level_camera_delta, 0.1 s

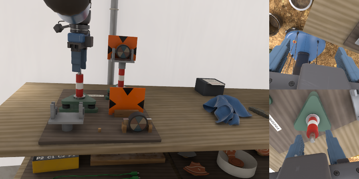R -190 171 770, 0 100 0, -13 0 -99, 46. L -423 123 534, 0 100 0, 92 0 38, 94. Base. Camera 348, 2 30 95, 100 -8 0

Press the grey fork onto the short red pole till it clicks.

R502481469499490500538 L500500500500500500500 B500500500
